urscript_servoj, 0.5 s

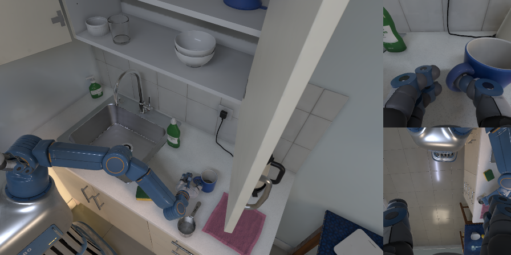R joints -58 23 -6 61 -10 111 -40, 304 60 593, 0 0 -100, 0 100 0, 115, tips 0 -72 116, 15 70 117, -15 70 117. L joints 38 75 16 55 66 -83 43, 490 618 65, -23 91 -36, 97 24 0, 18, tips 0 21 116, 15 -19 117, -15 -19 117. Torso joints 324. Camera 806 100 1112, -38 56 -74, 79 60 5
servoj([-1.0130, 0.4098, -0.1087, 1.0718, -0.1812, 1.9356, -0.7052]) # right
rq_move(0) # right
set_thumb([0.000, -0.072, 0.116]) # right
set_index([0.015, 0.070, 0.117]) # right
set_middle([-0.015, 0.070, 0.117]) # right
servoj([0.6603, 1.3080, 0.2813, 0.9608, 1.1593, -1.4442, 0.7451]) # left
rq_move(216) # left
set_thumb([0.000, 0.021, 0.116]) # left
set_index([0.015, -0.019, 0.117]) # left
set_middle([-0.015, -0.019, 0.117]) # left
set_torso([0.324])

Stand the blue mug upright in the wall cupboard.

servoj([0.6600, 1.3077, 0.2814, 0.9617, 1.1592, -1.4444, 0.7457]) # left
rq_move(237) # left
set_index([0.015, -0.009, 0.121]) # left
set_middle([-0.015, -0.009, 0.121]) # left
